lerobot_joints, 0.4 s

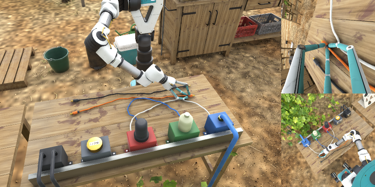R joints 86 28 -130 96 -20 1 -84, 529 139 771, 16 73 -67, -14 -65 -75, 12, tips 0 -18 199, 10 2 199, -9 2 199. Torso joints 333. Base. Camera 1381 -362 1705, -70 16 -69, 24 97 -1
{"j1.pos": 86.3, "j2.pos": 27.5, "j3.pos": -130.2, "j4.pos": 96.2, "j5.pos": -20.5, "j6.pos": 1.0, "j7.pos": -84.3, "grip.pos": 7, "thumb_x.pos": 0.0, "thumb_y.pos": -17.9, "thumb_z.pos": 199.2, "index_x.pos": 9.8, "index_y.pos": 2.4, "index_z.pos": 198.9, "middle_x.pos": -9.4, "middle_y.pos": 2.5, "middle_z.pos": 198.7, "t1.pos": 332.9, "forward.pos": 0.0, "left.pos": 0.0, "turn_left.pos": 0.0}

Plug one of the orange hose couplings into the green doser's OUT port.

{"j1.pos": 86.8, "j2.pos": 27.4, "j3.pos": -130.6, "j4.pos": 96.5, "j5.pos": -20.3, "j6.pos": 0.9, "j7.pos": -84.0, "grip.pos": 0, "thumb_x.pos": 0.0, "thumb_y.pos": -9.9, "thumb_z.pos": 196.9, "index_x.pos": -1.1, "index_y.pos": -0.7, "index_z.pos": 195.3, "middle_x.pos": 0.8, "middle_y.pos": 0.0, "middle_z.pos": 195.6, "t1.pos": 332.8, "forward.pos": 0.1, "left.pos": -0.1, "turn_left.pos": 0.0}
